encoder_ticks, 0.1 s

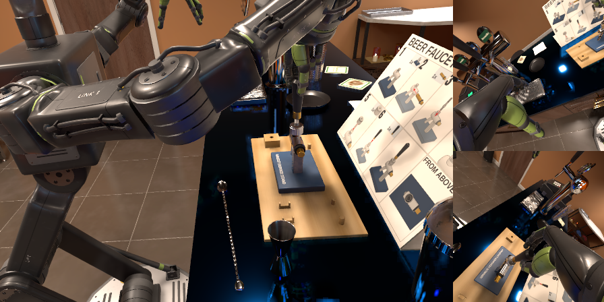R joints 103 34 -79 62 123 -90 -53, 543 -159 1171, 0 0 -100, 2 100 0, 27, tips 15 26 124, 24 68 125, 6 68 125, -10 40 66, -21 39 60. L joints 118 67 -58 127 101 -110 61, 322 261 1250, 0 0 -100, -100 0 0, 96, tips 15 12 123, 21 -106 124, 4 -106 125, -13 -107 122, -28 -104 102. Torso joints 439. Base. Camera 329 -750 1406, 8 85 -53, 99 -14 -8
3218,2437,1149,2757,3443,1025,1441,27,15,26,124,24,68,125,6,68,125,-10,40,66,-21,39,60,3386,2812,1384,3492,3201,792,2742,96,15,12,123,21,-106,124,4,-106,125,-13,-107,122,-28,-104,102,439,0,0,2048

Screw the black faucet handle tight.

3221,2460,1144,2800,3424,1067,1515,19,15,29,124,23,64,125,6,63,125,-10,40,66,-21,40,59,3386,2812,1384,3493,3201,792,2742,96,15,12,123,21,-106,124,4,-106,125,-13,-107,122,-28,-104,102,439,0,0,2048
